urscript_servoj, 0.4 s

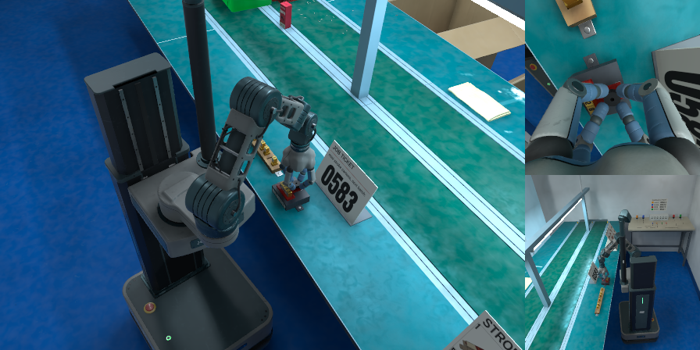R joints -5 -100 30 109 0 40 90, 123 377 813, 0 0 -100, 96 28 0, 24, tips 0 -22 158, 21 0 158, 0 22 158, -22 0 158. Torso joints 549. Base. Camera 893 -336 1935, -55 41 -72, 59 80 0
servoj([-0.0895, -1.7521, 0.5280, 1.9073, -0.0048, 0.7066, 1.5635])
rq_move(216)
set_thumb([0.000, -0.022, 0.158])
set_index([0.021, 0.000, 0.158])
set_middle([0.000, 0.022, 0.158])
set_ring([-0.022, 0.000, 0.158])
set_torso([0.549])
set_base([0.000, 0.000, 0.0000])

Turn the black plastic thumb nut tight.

servoj([-0.0282, -1.8086, 0.5587, 1.8604, -0.0037, 0.7209, 2.2600])
rq_move(255)
set_thumb([0.000, -0.009, 0.151])
set_index([0.003, 0.000, 0.148])
set_middle([0.000, 0.003, 0.147])
set_ring([-0.003, 0.000, 0.148])
set_torso([0.550])
set_base([0.000, 0.000, 0.0002])
